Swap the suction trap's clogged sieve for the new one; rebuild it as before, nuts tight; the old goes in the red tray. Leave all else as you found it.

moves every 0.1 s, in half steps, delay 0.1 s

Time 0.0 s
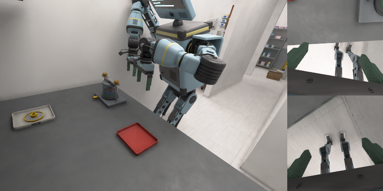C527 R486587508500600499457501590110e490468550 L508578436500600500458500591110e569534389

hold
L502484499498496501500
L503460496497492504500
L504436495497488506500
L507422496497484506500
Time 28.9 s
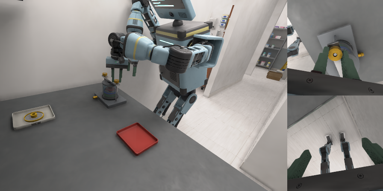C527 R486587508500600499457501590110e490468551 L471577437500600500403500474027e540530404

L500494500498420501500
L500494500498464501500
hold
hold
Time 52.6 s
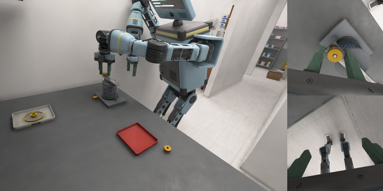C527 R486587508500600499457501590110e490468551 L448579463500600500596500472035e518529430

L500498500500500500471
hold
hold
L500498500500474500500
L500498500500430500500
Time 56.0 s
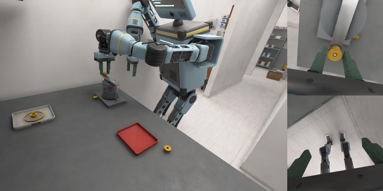C527 R486587508500600499457501590110e490468550 L448578463500600500426500433035e518533431

L500500500500606500500e501490497
L500500500499614498500
L500500500499616498500
L501504502499616498500
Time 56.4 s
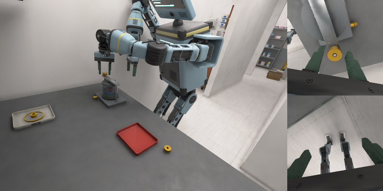C527 R486587508500600499457501590110e490468550 L448578463500600500400500494046e518532431

L500502500500616500500e500494496
L500500500502616499500
L500498500501618497500
L500498500499616498500
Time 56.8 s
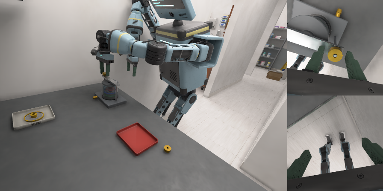C527 R486587508500600499457501590110e490468550 L448578463500600500432500574046e518531430

L500500500500616500500e501492497
L500500500500616500500
L500500500500616500500
L500502500499616498500
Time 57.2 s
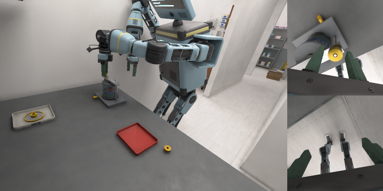C527 R486587508500600499457501590110e490468550 L448578463500600500515500599046e518530430

L500502500499614498500e500492500
L500500500500614500500
L500498500500616500500
L500500500500618500500
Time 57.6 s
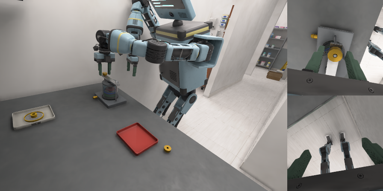C527 R486587508500600499457501590110e490468551 L448579463500600500586500552046e518530430

L500502500499602498500
L499500498499576498500e501492502
L500500500500546500460
L500498500500518500460
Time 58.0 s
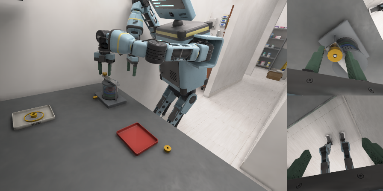C527 R486587508500600499457501590110e490468551 L448579463500600500598500479046e518529430

L500502500500504500460
L500500500500500500470
hold
hold
L500500500500474500500
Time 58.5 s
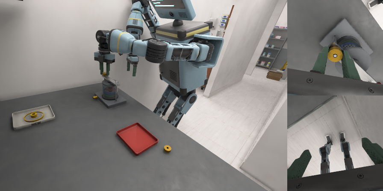C527 R486587508500600499457501590110e490468550 L448579463500600500596500471029e518529430

L500498500500430500500
L500498500501400502500
L500498500501392502500e501498497
L500498500499390503500
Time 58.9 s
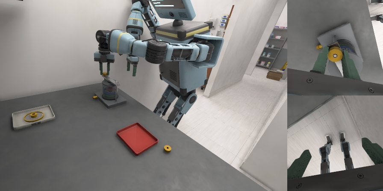C527 R486587508500600499457501590110e490468550 L448579463500600500599500516029e518530430

L500498500499388503500
L500498500500390500500
L500496500500392500500e500498500
L500496500499390503500
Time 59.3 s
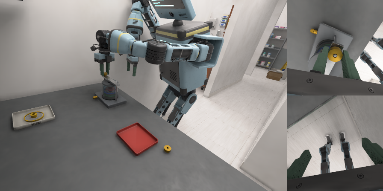C527 R486587508500600499457501590110e490468551 L448579463500600500545500589029e518530430

L500496500499390503500
L500496500498388501500e501500502
L500496500500390500500
L499496498498390501500
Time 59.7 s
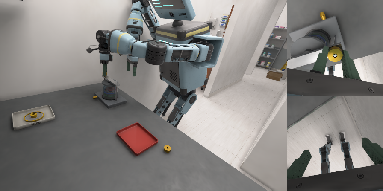C527 R486587508500600499457501590110e490468551 L448579463500600500474500597029e518531430

L499496498498390501500e500498500
L500494500499390503500
L500494500499390503500
L500494500501390502500
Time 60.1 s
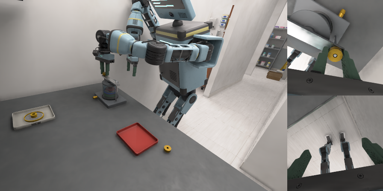C527 R486587508500600499457501590110e490468551 L448579463500600500411500545029e518532430

L500494500501390502500e501498502
L499494498499390503500
L500494500499390503500
L500494500500414500500
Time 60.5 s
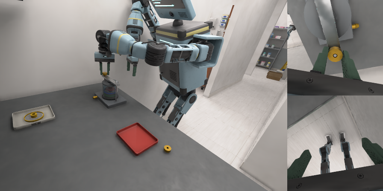C527 R486587508500600499457501590110e490468550 L448578463500600500407500464029e518533431

L500494500500460500500
hold
hold
L500494500498500501510
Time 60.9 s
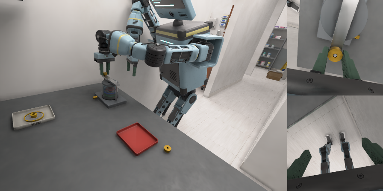C527 R486587508500600499457501590110e490468550 L448578463501600500427500432029e518534431

L500494500498500501506
L502498499500500500500
hold
L500502500500508500507
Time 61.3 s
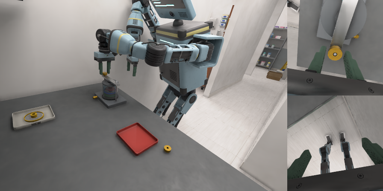C527 R486587508500600499457501590110e490468550 L448577463500600499427500432039e518533431

L500500500500550500500e500492496
L500500500500594500500
L500500500500610500500
L501500502501614497500
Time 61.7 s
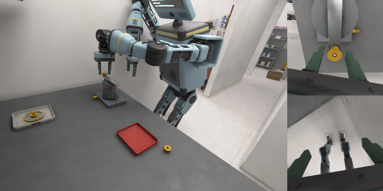C527 R486587508500600499457501590110e490468550 L448578463500600500407499463046e518532431

L500502500499618498500e500490500
L500502500500616500500
L500500500500616500500
L500500500499616498500
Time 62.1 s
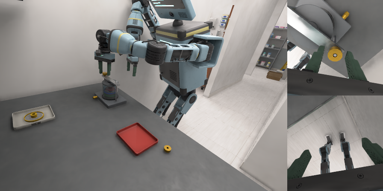C527 R486587508500600499457501590110e490468550 L448578463500600500412500548046e518531430

L500500500499616498500e498492501
L500500500499614498500
L500500500500616500500
L500500500500616500500
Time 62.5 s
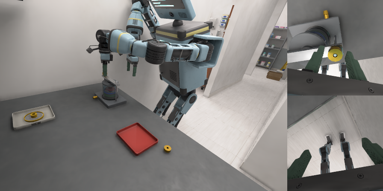C527 R486587508500600499457501590110e490468550 L448578463500600499492501600046e518531430

L499502498499616498500e500494500
L500502500499616498500
L500500500499618498500
L500500500500616500500
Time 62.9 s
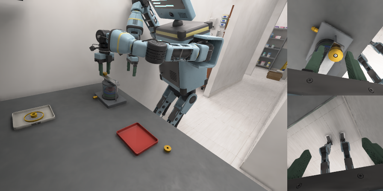C527 R486587508500600499457501590110e490468551 L448578463500600500564500577046e518530430

L500500500502616499500e500492500
L500500500499612498500
L500498500500590500500
L500502500500562500460
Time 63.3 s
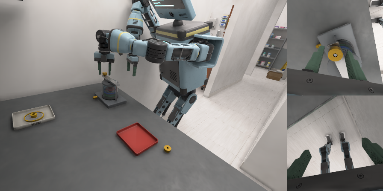C527 R486587508500600499457501590110e490468550 L448578463500600500600500500046e518529430

L499500498500532500460
L500500500500510500461
hold
L500500500500492500500
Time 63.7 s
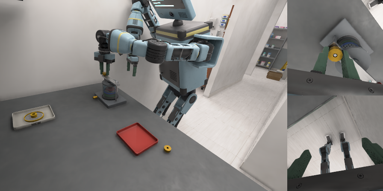C527 R486587508500600499457501590110e490468550 L448579463500600500596500471027e518529430

L500500500500452500500
L500498500500412500500e500496500
L500498500500394500500
L500498500498390501500
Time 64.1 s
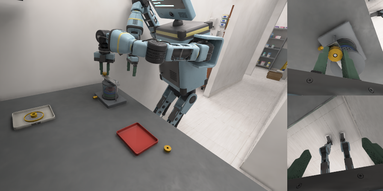C527 R486587508500600499457501590110e490468550 L448578463500600500600500505027e518529430

L498498501498390501500
L498498501499392503500e500498500
L498498501499390503500
L498496501499388503500
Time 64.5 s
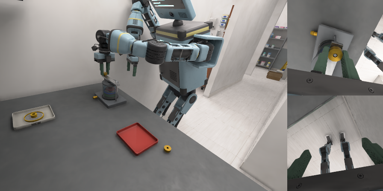C527 R486587508500600499457501590110e490468551 L448578463500600500563500577027e518530430

L498496501499390503500
L497496499499390503500e500496500
L497496499498390501500
L497496499498390501500
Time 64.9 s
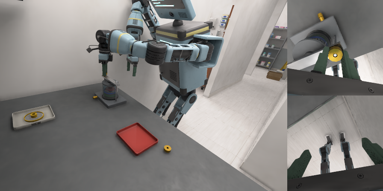C527 R486587508500600499457501590110e490468550 L448578463501600501474500597027e518531431

L497496499498390501500
L499496498498390501500e499496498
L499494498496390502500
L499494498498390501500
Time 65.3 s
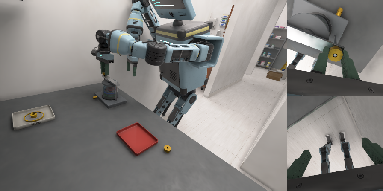C527 R486587508500600499457501590110e490468550 L448578463500600501416500554027e518531430

L499494498498390501500
L499494498498390501500e499498503
L499494498498392501500
L501494497498398501500
